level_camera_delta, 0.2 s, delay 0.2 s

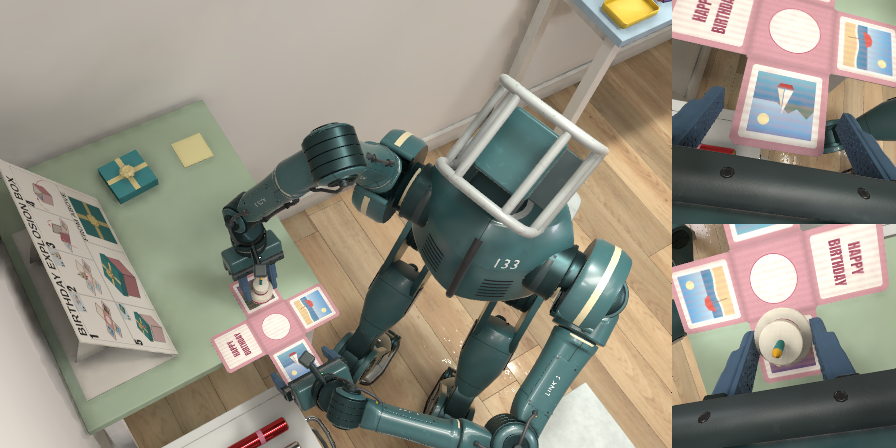R -28 1409 662, 16 94 -29, -86 -1 -52, 48. L 63 1467 520, -36 70 61, 86 0 51, 106. Base. Camera 2285, 8 86 50, 100 -9 0

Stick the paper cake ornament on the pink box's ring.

R518514470500500500495 L496518506525499515504 B500500500
